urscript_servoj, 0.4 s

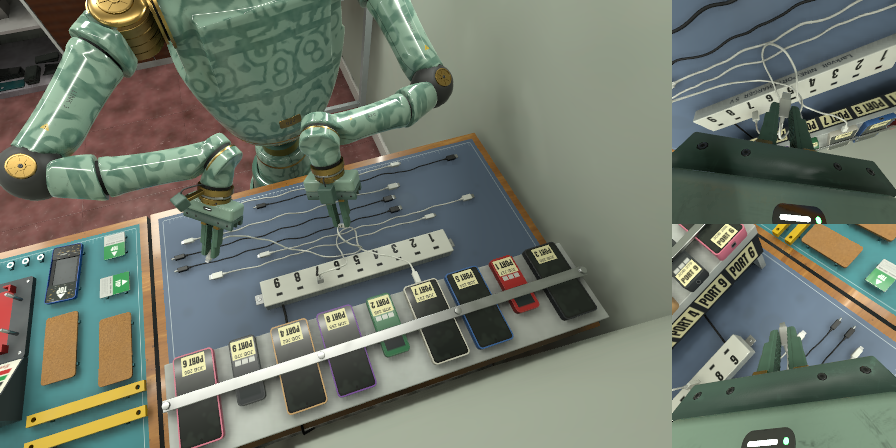R joints 76 53 -105 135 82 -134 3, 380 -299 140, 43 -48 -77, -74 -67 0, 11. L joints 64 12 -84 105 72 -116 83, 445 -11 131, 47 -2 -88, 61 74 30, 15. Torso joints 389. Base. Camera 781 -194 832, -42 21 -88, 47 88 -1
servoj([1.3277, 0.9302, -1.8296, 2.3504, 1.4225, -2.3423, 0.0462]) # right
rq_move(230) # right
servoj([1.1223, 0.2164, -1.4583, 1.8388, 1.2588, -2.0315, 1.4416]) # left
rq_move(220) # left
set_torso([0.389])
set_base([0.000, 0.000, 0.0000])

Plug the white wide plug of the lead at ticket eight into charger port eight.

servoj([1.2981, 1.1154, -1.7583, 2.4013, 1.1051, -2.0176, -0.4700]) # right
rq_move(255) # right
servoj([1.0509, 0.0652, -1.4678, 1.7547, 0.9829, -1.9735, 1.6862]) # left
rq_move(255) # left
set_torso([0.388])
set_base([0.000, 0.000, 0.0005])
